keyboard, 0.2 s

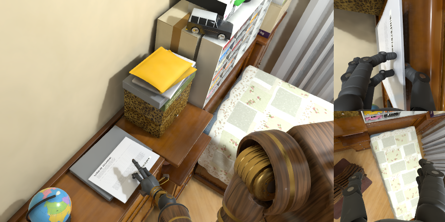R 817 671 798, -11 90 42, 70 -23 68, 126, tips 0 -75 145, 23 74 147, 0 74 147, -23 74 147. L -2 1231 606, -55 39 74, 24 92 -31, 81, tips 0 24 145, 23 6 137, 0 -74 146, -23 7 137. Camera 1291, 9 78 63, 99 -11 0

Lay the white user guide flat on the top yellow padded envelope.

R> d4 s2 L> d2 w4 x15
